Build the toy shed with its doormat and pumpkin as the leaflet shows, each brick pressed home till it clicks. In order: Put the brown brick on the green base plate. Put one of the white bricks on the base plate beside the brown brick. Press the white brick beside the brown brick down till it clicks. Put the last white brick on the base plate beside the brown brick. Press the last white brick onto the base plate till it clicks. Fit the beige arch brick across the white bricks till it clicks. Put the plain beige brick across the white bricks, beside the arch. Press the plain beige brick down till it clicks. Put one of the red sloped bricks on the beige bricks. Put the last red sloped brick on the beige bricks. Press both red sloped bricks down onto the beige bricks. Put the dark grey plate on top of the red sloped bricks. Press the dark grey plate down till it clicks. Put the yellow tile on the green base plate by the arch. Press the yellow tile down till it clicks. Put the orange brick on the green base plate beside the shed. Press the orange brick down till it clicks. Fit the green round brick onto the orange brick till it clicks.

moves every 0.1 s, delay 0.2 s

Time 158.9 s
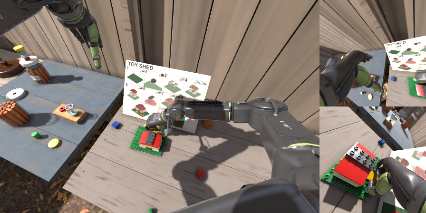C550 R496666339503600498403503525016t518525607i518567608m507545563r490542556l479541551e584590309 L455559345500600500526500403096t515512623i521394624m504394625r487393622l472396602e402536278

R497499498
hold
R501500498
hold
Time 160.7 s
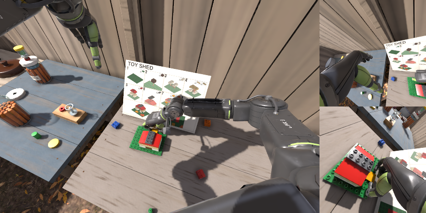C550 R496663338506600498403506525024t516519607i516574608m507543571r490540562l478540555e584589310 L455559345500600500526500403096t515512623i521394624m504394625r487393622l472396602e402536278

Rt501511500i501488500r500500504
Ri501488500
Rt501509500i501495500l500500501
Ri500497500
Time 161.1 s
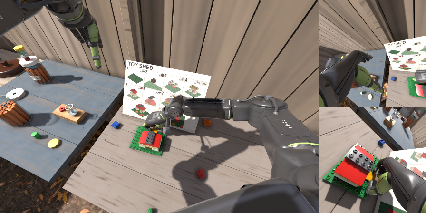C550 R496663338506600498403506525011t517528607i518564608m507544574r490540566l479539559e584589310 L455559345500600500526500403096t515512623i521394624m504394625r487393622l472396602e402536278

Rt500498498i501495497m500500499r500500499l500500499
Rt499497499i500498500m499500500r500500501l500499500
Rt500501500r500500501
Rt500503501m500500501r500500501l500500501
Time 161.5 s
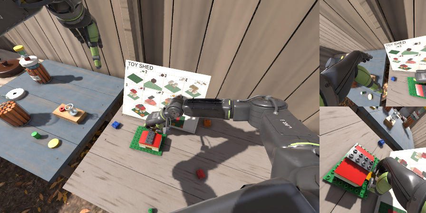C550 R496663338506600498403506525006t518531606i518560607m507544574r490540566l479539559e584589310 L455559345500600500526500403096t515512623i521394624m504394625r487393622l472396602e402536278

Rt500502499i500498499
Rt501509495i502490495m500500498r500500497l501501498
R500503499t500501500i500501500m500500501r500500499l501500500e498499502
R500506498i499503501m500500501
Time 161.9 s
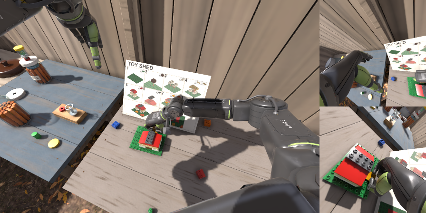C550 R496663338506600498403506525004t517533606i518560607m506544574r490540567l478539560e584589310 L455559345500600500526500403096t515512623i521394624m504394625r487393622l472396602e402536278

R500507498i499506503r500500501l500500501
R501507497
R502507497t500498501i499503502
Rt500498502
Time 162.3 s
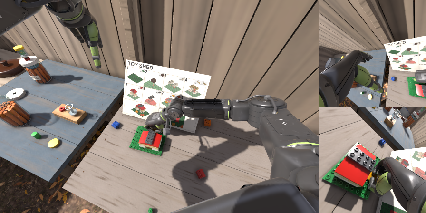C550 R495665339505600499403505525001t517535605i519559606m506544575r490540566l479539560e583589310 L455559345500600500526500403096t515512623i521394624m504394625r487393622l472396602e402536279

Ri499504503
Rt500497502
Rt500497503
Ri499505504
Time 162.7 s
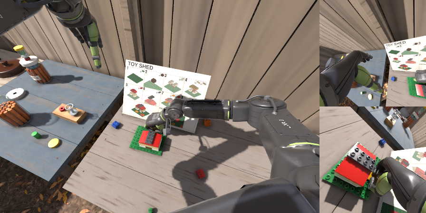C550 R495665339505600499403505525001t517535605i518559606m506544575r490540566l479539560e583589310 L455559345500600500526500403096t515512623i521394624m504394625r487393622l472396602e402536279

R502507497
R503510497t500496503i498506504
R503512496
R504513496500500502500i498507505
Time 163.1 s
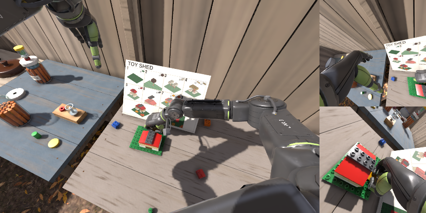C550 R495665339505600499403505525002t517534606i519559606m506544575r490540566l479539560e583589310 L455559345500600500526500403096t515512623i521394624m504394625r487393622l472396602e402536279

R504513496501500505500
R504512496501500506500i498508506
R504512496501500505500t501496504
R503512496501500502500t501495504i498508505
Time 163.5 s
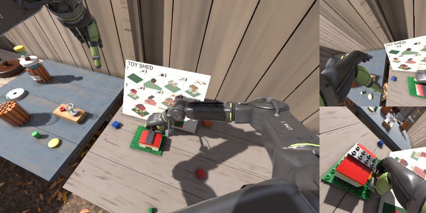C550 R495665339496600501403496525002t517534605i518559607m506544575r490540566l479539560e586590309 L455559345500600501526501403096t515512623i521394624m504394625r487393622l472396602e402536279

R502511497t501494505i498508505
R501502498i498508505
R500494499i498508505
R499493500t501495504
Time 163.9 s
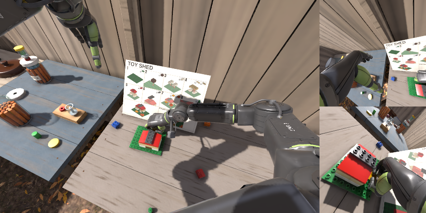C550 R495665339494600502403494525004t517534606i518562609m506544575r490540566l479539560e587591308 L455559345500600500526500403096t515512623i521394624m504394625r487393622l472396602e402536279

R499494500t500499501
Rt500503498i501495497
Rt499504497i501494496
Ri501494496
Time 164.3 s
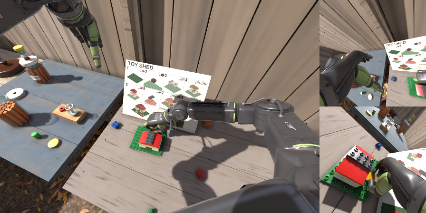C550 R495663338495600501403494525011t518529610i517567612m506544575r490540566l479539560e587590307 L455559345500600500526500403096t515512623i521394624m504394625r487393622l472396602e402536278

R500499499
R500497499t500501499
R500489499499500497500
R499480499499500494500
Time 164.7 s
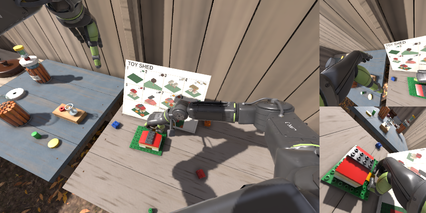C550 R495663338495600502403494525004t517533607i518561608m506544575r490540566l479539560e587590307 L455559345500600500526500403096t515512623i521394624m504394625r487393622l472396602e402536278

R499475499499500496500
R499476499
R500485499
hold
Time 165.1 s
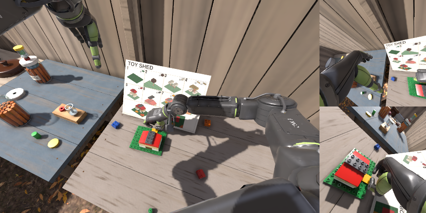C550 R495653339500600500403500526004t517534606i518561608m506544575r490540566l479539560e588585309 L455559345500600500526500403096t515512623i521394624m504394625r487393622l472396602e402536278

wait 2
Rt500499501i500501502
Rt501492509i498510511m499501511
Rt501479517i500526517m498510531
Rt498462516i504537514m498539547
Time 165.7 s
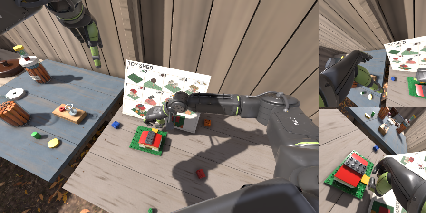C550 R495652338500600500403500526004t517533606i518561608m506544575r490540566l479539560e588585310 L455559345500600500526500403096t515512623i521394624m504394625r487393622l472396602e402536278

Rt499467509i504531505m498559538
Rt498477500i506516499m502547518
Rt499489497i504507498m503529502
Rt498494498
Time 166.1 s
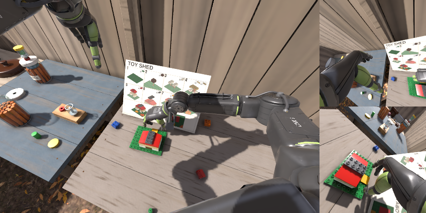C550 R495652338500600500403500526074t517499625i520599626m504577623r490540566l479539560e588585310 L455559345500600500526500403096t515512623i521394624m504394625r487393622l472396602e402536278

hold
Rm500502500
hold
hold
